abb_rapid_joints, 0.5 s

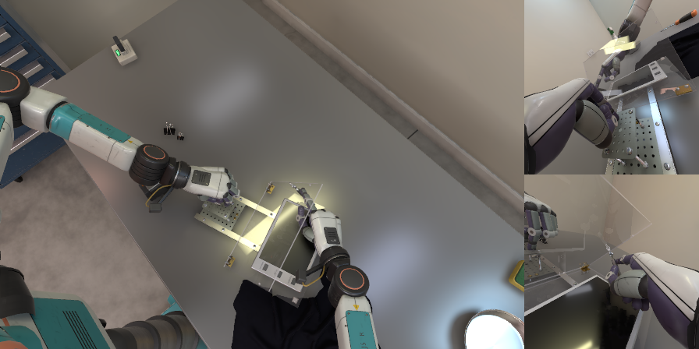R joints 72 45 -106 89 -7 15 106, 519 -48 42, -9 57 -82, 71 61 35, 0, tips 33 78 94, 26 122 110, 5 29 74, -8 26 69, -19 29 65. L joints 67 66 -101 126 17 -19 57, 409 100 70, 16 -30 -94, -66 67 -33, 0, tips 22 -44 80, 19 -41 114, 6 -36 87, -9 -31 78, -20 -32 71. Torso joints 496. Camera 362 -181 886, 18 32 -93, 76 -64 -8
T_ROB_R: MoveAbsJ [71.9,45.0,-106.0,88.7,-7.5,15.4,105.5], vmax, fine, tool0;
T_ROB_R: g_MoveTo 0.0;
T_ROB_R: Set_thumb [32.6,78.4,93.8];
T_ROB_R: Set_index [25.8,122.0,109.6];
T_ROB_R: Set_middle [5.4,28.9,74.1];
T_ROB_R: Set_ring [-8.4,25.7,68.5];
T_ROB_R: Set_little [-19.4,28.5,64.6];
T_ROB_L: MoveAbsJ [66.8,65.6,-101.3,125.8,17.3,-19.4,56.7], vmax, fine, tool0;
T_ROB_L: g_MoveTo 0.0;
T_ROB_L: Set_thumb [21.5,-44.4,80.1];
T_ROB_L: Set_index [19.5,-41.3,114.3];
T_ROB_L: Set_middle [6.0,-36.3,86.9];
T_ROB_L: Set_ring [-8.9,-31.3,78.3];
T_ROB_L: Set_little [-19.6,-32.3,70.9];
Set_torso [495.7];

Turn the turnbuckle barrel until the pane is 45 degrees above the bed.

T_ROB_R: MoveAbsJ [73.1,41.0,-106.5,82.8,-7.0,18.5,106.5], vmax, fine, tool0;
T_ROB_R: Set_thumb [33.3,77.9,94.4];
T_ROB_R: Set_index [29.3,109.0,116.2];
T_ROB_R: Set_middle [5.3,29.2,73.8];
T_ROB_R: Set_ring [-8.7,25.7,68.7];
T_ROB_R: Set_little [-18.5,28.7,64.4];
T_ROB_L: MoveAbsJ [65.6,65.1,-100.9,124.8,16.2,-19.5,57.1], vmax, fine, tool0;
T_ROB_L: Set_thumb [21.3,-44.8,79.9];
T_ROB_L: Set_index [18.2,-46.9,117.4];
T_ROB_L: Set_middle [6.6,-36.6,87.1];
T_ROB_L: Set_ring [-9.0,-31.1,77.9];
T_ROB_L: Set_little [-19.4,-32.3,71.7];
